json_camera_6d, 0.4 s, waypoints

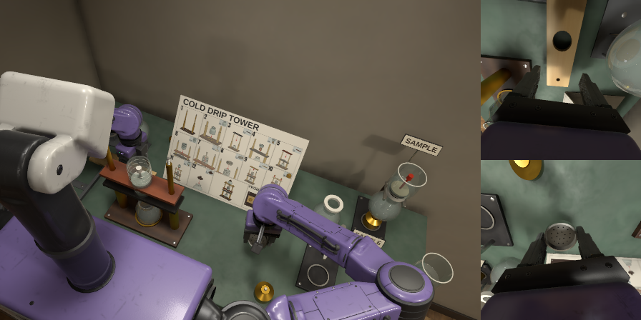R 51 228 1010, -11 59 80, -99 -15 -2, 59. L -345 11 1160, -11 60 79, 43 -69 58, 76. Base. Camera 1729, 11 -60 -79
{"right": {"position": [0.051, 0.228, 1.010], "rotation": [-0.110, 0.790, -0.603, -0.988, -0.151, -0.018], "gripper": 0.059}, "left": {"position": [-0.345, 0.011, 1.160], "rotation": [-0.895, -0.406, 0.184, 0.432, -0.691, 0.579], "gripper": 0.076}, "base": [0.000, 0.000, 0.000]}

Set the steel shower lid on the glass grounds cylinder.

{"right": {"position": [-0.068, 0.171, 0.931], "rotation": [-0.108, 0.788, -0.606, -0.988, -0.151, -0.020], "gripper": 0.048}, "left": {"position": [-0.346, 0.011, 1.160], "rotation": [-0.895, -0.406, 0.185, 0.433, -0.691, 0.579], "gripper": 0.076}, "base": [0.000, 0.000, 0.000]}
